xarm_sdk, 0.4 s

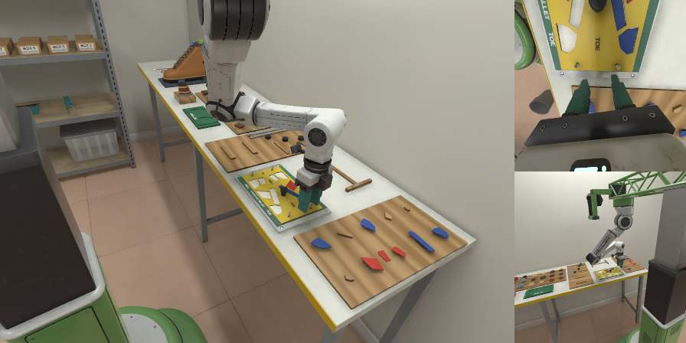R 519 -101 918, 0 0 -100, 99 11 0, 40. Base. Camera 20 -512 1450, 50 66 -57, 82 -57 5
arm.set_servo_cartesian([518.9, -101.3, 918.4, 180.0, 0.0, 96.2])
arm.set_gripper_position(360)
base.move(0.0, 0.0, 0.0)

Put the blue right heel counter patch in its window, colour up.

arm.set_servo_cartesian([483.4, -180.3, 911.6, 180.0, 0.0, 104.7])
arm.set_gripper_position(362)
